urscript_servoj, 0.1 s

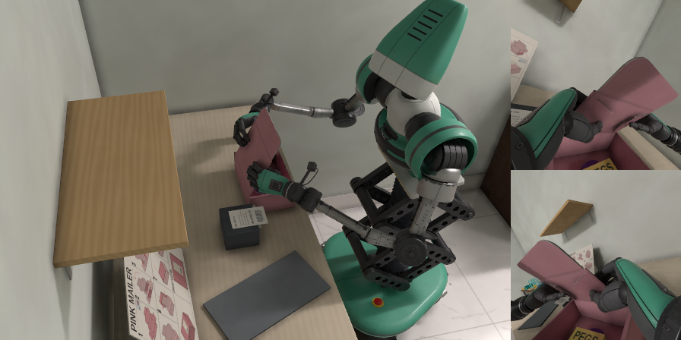R joints 17 28 6 100 105 -56 -6, 538 -179 159, 5 96 -29, 92 7 39, 2, tips 15 41 122, 23 58 124, 4 60 124, -12 61 122, -28 60 110. L joints 25 22 -31 109 61 -20 32, 536 -49 154, 14 -96 -26, -92 -4 -38, 7, tips 14 -39 122, 21 -60 124, 4 -62 124, -13 -63 122, -27 -64 109. Torso joints 199. Base. Camera 830 1180 1285, -16 -72 -67, -98 22 0
servoj([0.2975, 0.4869, 0.1066, 1.7517, 1.8394, -0.9841, -0.1118]) # right
rq_move(248) # right
set_thumb([0.015, 0.041, 0.122]) # right
set_index([0.023, 0.058, 0.124]) # right
set_middle([0.004, 0.060, 0.124]) # right
set_ring([-0.012, 0.061, 0.122]) # right
set_little([-0.028, 0.060, 0.110]) # right
servoj([0.4299, 0.3887, -0.5343, 1.9064, 1.0562, -0.3554, 0.5544]) # left
rq_move(238) # left
set_thumb([0.014, -0.039, 0.122]) # left
set_index([0.021, -0.060, 0.124]) # left
set_middle([0.004, -0.062, 0.124]) # left
set_ring([-0.013, -0.063, 0.122]) # left
set_little([-0.027, -0.064, 0.109]) # left
set_torso([0.199])
set_base([0.000, 0.000, 0.0000])

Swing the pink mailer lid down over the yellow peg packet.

servoj([0.2107, 0.4065, 0.1684, 1.7749, 1.8896, -1.0021, -0.3307]) # right
rq_move(255) # right
set_thumb([0.014, 0.062, 0.112]) # right
set_index([0.020, 0.040, 0.116]) # right
set_middle([0.005, 0.051, 0.120]) # right
set_ring([-0.012, 0.055, 0.120]) # right
set_little([-0.027, 0.056, 0.109]) # right
servoj([0.5966, 0.6151, -0.8451, 1.8823, 1.4191, 0.0043, 0.2826]) # left
rq_move(255) # left
set_thumb([0.019, -0.065, 0.110]) # left
set_index([0.020, -0.046, 0.119]) # left
set_middle([0.004, -0.058, 0.123]) # left
set_ring([-0.012, -0.059, 0.121]) # left
set_little([-0.027, -0.061, 0.109]) # left
set_base([0.000, 0.000, -0.0004])
